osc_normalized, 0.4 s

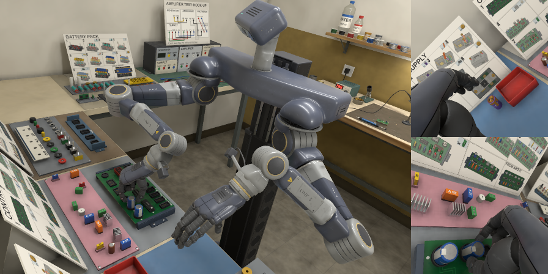R 439 -82 58, 1 -1 -100, 84 -54 1, 14, tips 15 26 124, 15 65 126, 6 45 62, -10 43 56, -22 41 51. L 440 236 191, 19 -4 -98, -96 20 -20, 96, tips 15 12 123, 21 -106 124, 4 -106 125, -13 -107 122, -28 -104 102. Base. Camera 832 599 741, -62 -62 -48, -75 64 14

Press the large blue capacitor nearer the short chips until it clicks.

[-0.011, 0.006, 0.023, 0.000, 0.000, 0.000, 0.54, -0.001, -0.020, 0.007, 0.000, 0.035, 0.000, 0.000, -0.006, 0.038, 0.001, -0.017, 0.049, -0.002, -0.007, 0.027, 0.000, 0.000, 0.000, 0.000, 0.000, 0.000, -1.00, 0.000, 0.000, 0.000, 0.000, 0.000, 0.000, 0.000, 0.000, 0.000, 0.000, 0.000, 0.000, 0.000, 0.000, 0.000, 0.000, 0.000, 0.000]
